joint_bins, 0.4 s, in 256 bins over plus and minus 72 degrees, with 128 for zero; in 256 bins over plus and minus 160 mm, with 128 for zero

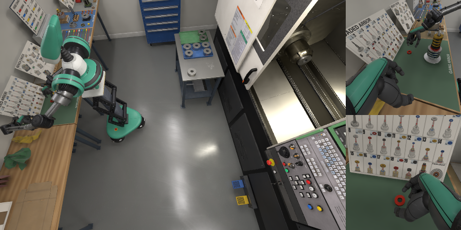R joints 34 30 -55 84 25 -40 72, 550 -61 74, 9 51 -86, 98 -19 -1, 27, tips 15 18 124, 15 76 125, 7 44 74, -10 40 66, -21 39 60. L joints 66 50 -74 58 125 -78 -48, 497 273 201, -41 -28 -87, -57 82 1, 35, tips 15 -13 125, 15 -81 125, 7 -44 74, -10 -41 66, -21 -39 60. Torso joints 431. Base. Camera -684 943 1361, -4 -43 -90, -99 13 -2

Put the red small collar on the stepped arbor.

127 123 129 122 121 129 133 72 128 128 128 128 128 128 128 128 128 128 128 128 128 128 128 128 128 128 128 128 128 128 91 128 128 128 128 128 128 128 128 128 128 128 128 128 128 128 128 128 128 128
